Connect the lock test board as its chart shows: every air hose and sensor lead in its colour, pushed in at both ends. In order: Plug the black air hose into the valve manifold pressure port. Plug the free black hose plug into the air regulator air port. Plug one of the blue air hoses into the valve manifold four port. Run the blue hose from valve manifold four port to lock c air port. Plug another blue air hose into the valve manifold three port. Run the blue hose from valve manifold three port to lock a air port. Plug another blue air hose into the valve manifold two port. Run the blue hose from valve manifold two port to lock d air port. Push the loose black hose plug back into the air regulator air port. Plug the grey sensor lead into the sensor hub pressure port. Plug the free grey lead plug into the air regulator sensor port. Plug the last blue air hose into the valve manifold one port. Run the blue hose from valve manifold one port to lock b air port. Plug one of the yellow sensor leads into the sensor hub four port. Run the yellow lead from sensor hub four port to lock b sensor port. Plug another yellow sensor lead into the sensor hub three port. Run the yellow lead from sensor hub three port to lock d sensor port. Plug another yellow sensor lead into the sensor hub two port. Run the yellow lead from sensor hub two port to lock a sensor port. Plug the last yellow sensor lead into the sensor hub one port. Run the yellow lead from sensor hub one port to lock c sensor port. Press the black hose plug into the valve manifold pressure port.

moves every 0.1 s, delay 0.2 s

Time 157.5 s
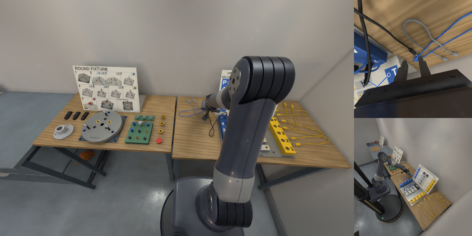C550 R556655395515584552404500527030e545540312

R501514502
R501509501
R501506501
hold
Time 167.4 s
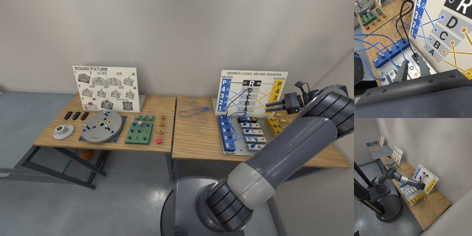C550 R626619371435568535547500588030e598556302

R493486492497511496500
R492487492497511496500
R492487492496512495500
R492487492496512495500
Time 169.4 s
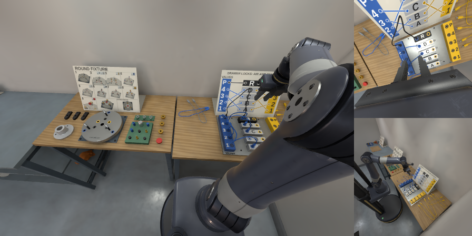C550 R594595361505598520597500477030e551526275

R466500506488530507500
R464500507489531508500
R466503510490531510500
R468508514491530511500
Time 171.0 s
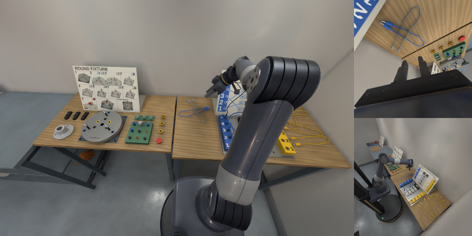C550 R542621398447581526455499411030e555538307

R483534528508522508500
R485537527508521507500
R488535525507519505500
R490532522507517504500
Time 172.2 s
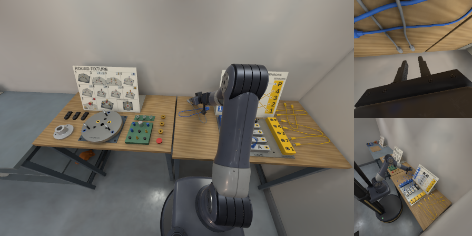C550 R528650420462562569413500452030e548550324

hold
hold
hold
R501499499
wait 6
R498503502500499500497
R496507505500498500500
R493512510500497500500
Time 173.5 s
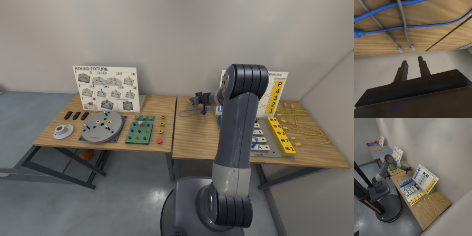C550 R528650420462561569413500452030e548550325

R490515513500497500500
R490516513500497500500
R493515510
R496513506
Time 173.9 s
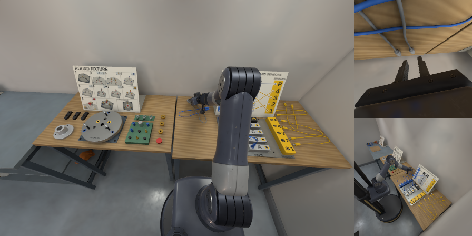C550 R524656425459562567415500448027e547556331

R498511503
R499507501
R500505501
hold
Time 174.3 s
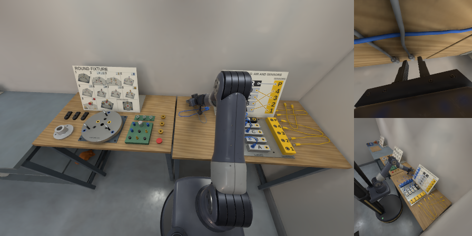C550 R523662428458562567415500447027e546561334

R501500499
R501499499500500500473
R500499499
hold
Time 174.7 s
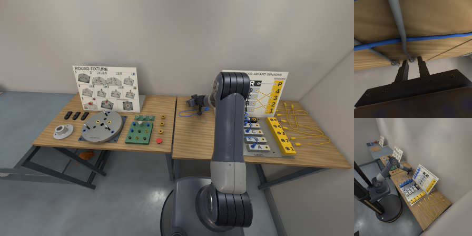C550 R523663428458562567415500447027e546561335

hold
hold
hold
hold
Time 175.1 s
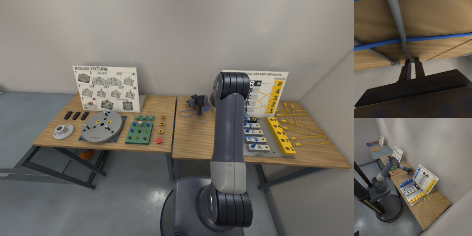C550 R522663428458562567415500447013e546561335

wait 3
R501495499
R501491499
R501485497500499500500
R501479495499497499500
R503476491498494498500
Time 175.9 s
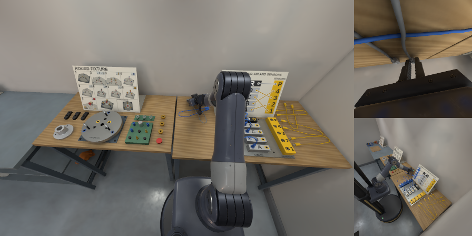C550 R523658428458562566416500446013e546559333

R504475488496492498500
R505473483494489496500
R506471479493486494500
R508469475492483493500
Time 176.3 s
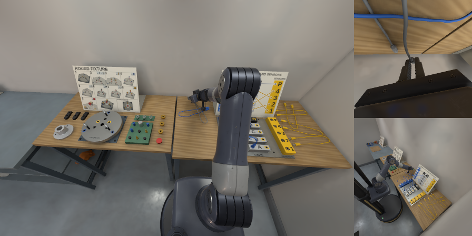C550 R524649423453567557423500437013e548552326

R508466473492481492500
R508464471492480491500
R508464469492480490500
R507463467493479489500
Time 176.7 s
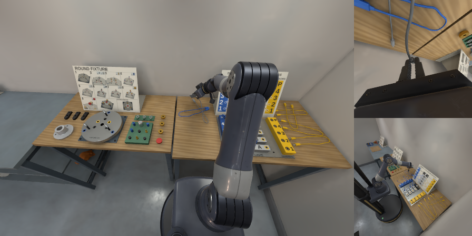C550 R528632410450580533446501416013e550545318

R504463467494479489500
R501464466494479488500
R500465465495479488500
R500464465497478488500
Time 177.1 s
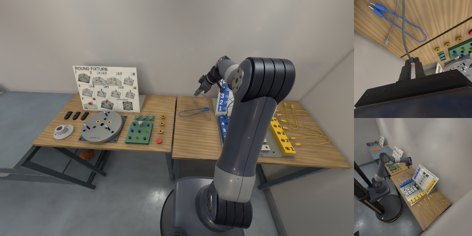C550 R530619398457589514470500405013e548539310

R500464465498478488500
R500464464499479487500
R500464464499479487500
R499466465500479488500
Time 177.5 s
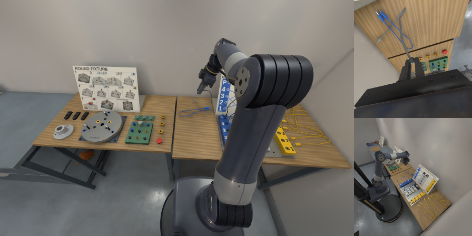C550 R531604383473596501501501400013e544533299

R499466467501479488500
R500465470502479488500
R500464475503480489500
R501460483504480489500
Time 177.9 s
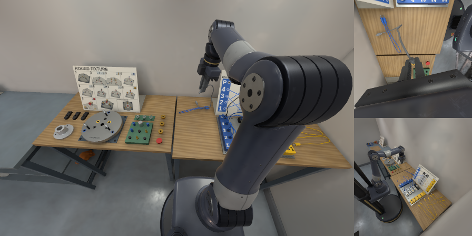C550 R531589369492600497531500405013e542528286

R501456490505480489500
R501454495506480490500
R502453498507480490500
R503452499508480490500
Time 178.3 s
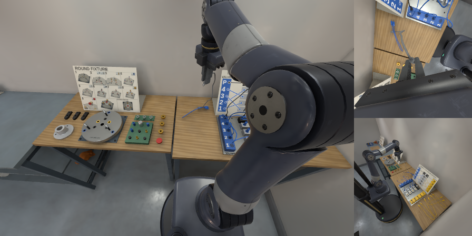C550 R531570364508600506558500419013e540526278

R502451499509479491500
R502451500509480492500
R502452500510480492500
R502452500511480493500
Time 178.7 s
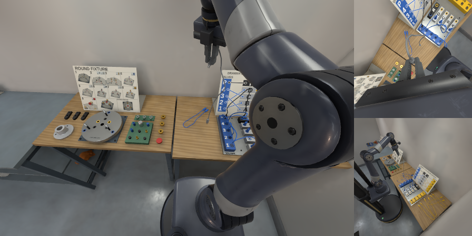C550 R532549364517596522580500440013e540526275

R503452499511480494500
R503452500512480495500
R503452500512480496500
R503455499511481497500
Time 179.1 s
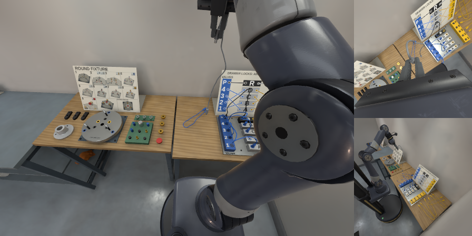C550 R533525364514588546596500472013e541525271

R502462500510484498500
R501473500508489498500
R501483500505493499500
R501492500502496500500
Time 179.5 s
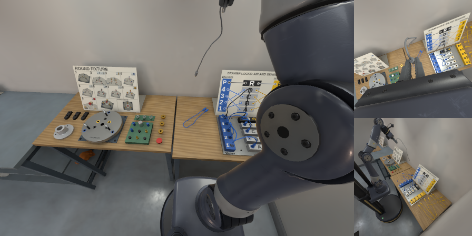C550 R533512364506581559600499491013e541525272

R501498500
hold
hold
hold
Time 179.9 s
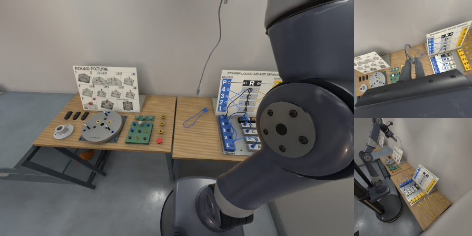C550 R533510364503580560600499495013e541525272

hold
R501501500
hold
hold
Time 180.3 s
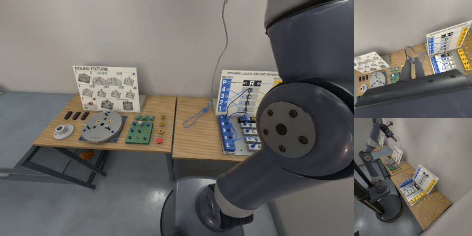C550 R533510364503580560600499495013e541525272

hold
B500497500
B500489500
B500476500
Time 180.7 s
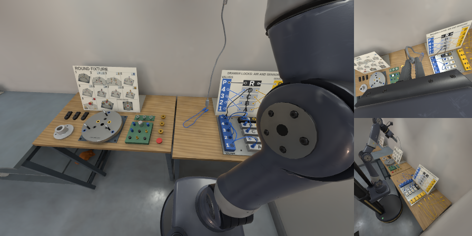C550 R533510364504580560600499495013e541525272

B500463500
B500452500
B501444501
B501440501
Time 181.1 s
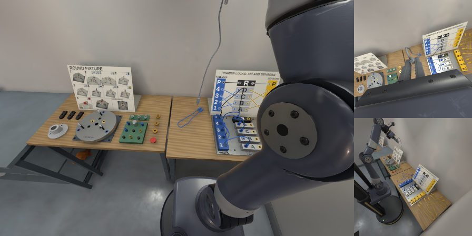C550 R534510364504580560600499495013e542525272

B500438500
B500439500
B500445501
B500454501
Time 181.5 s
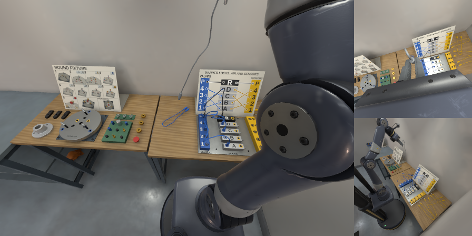C550 R533510364503580560600500495013e541525272

B500464500
B501476500
B501489500
hold
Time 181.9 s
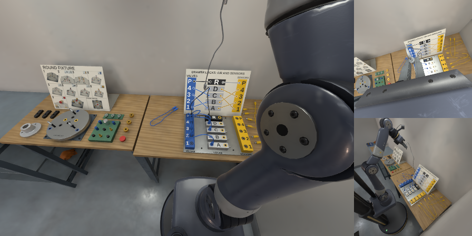C550 R533510364503580560600500495013e540525272

hold
hold
hold
hold
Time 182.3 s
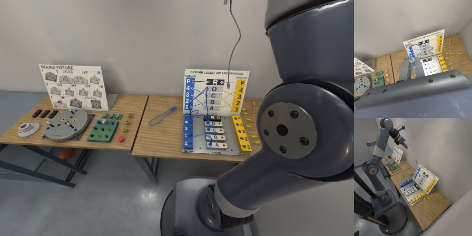C550 R533510364504580560600499495013e541525272

R508500499500502500500
R517501498500505500500
R531503496500508500500
R543504494500511500500
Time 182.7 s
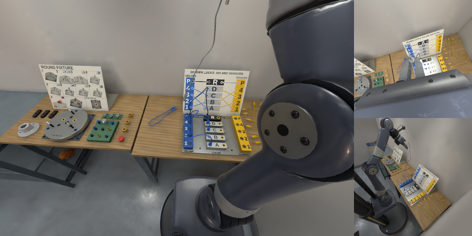C550 R536510364505580560600500492013e542525271

R550504493500514500500
R554505493500515500500
R556505494500515499500
R555505494500515499500
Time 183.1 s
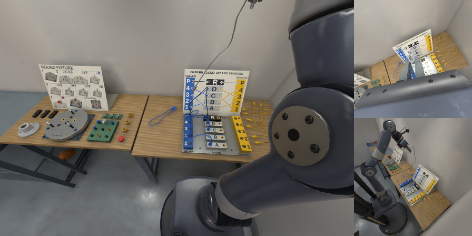C550 R557512361516580558596500473013e543525267

R555506494500516500500
R556506493500516500500
R555505494500515499500
R554505494500515499500
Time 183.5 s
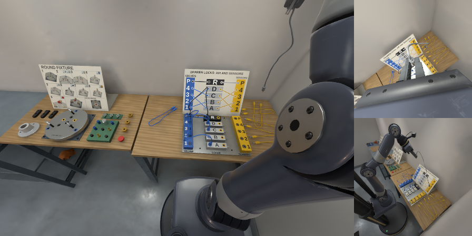C550 R581515359529580553588500452013e545525269

R552508493500514499500
R549510492501512499500
R544515491501509499500
R538521489501505499500
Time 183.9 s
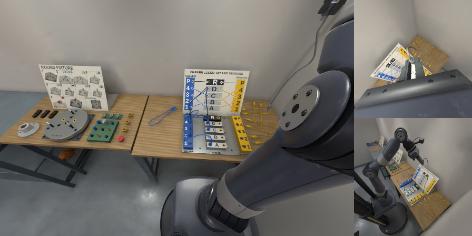C550 R603518357539580546576500435013e549526272

R535526486502502498500
R534530484502501497500
R535533483502500497500
R536535483502500498500
